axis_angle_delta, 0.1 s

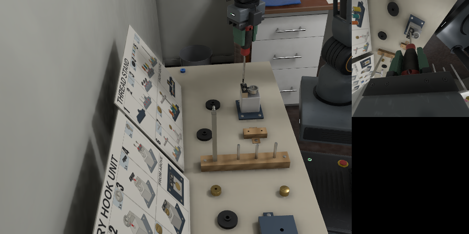R 380 224 261, 1 2 -100, -68 -74 -2, 32. Base. Camera 289 1244 807, 24 -74 -63, -97 -24 -8

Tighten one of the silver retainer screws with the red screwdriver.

position: 0.1 -0.1 -0.7; rotation: 0.00 0.00 1.00 5.5; gripper: 2.2
base: 0.0 0.0 0.0
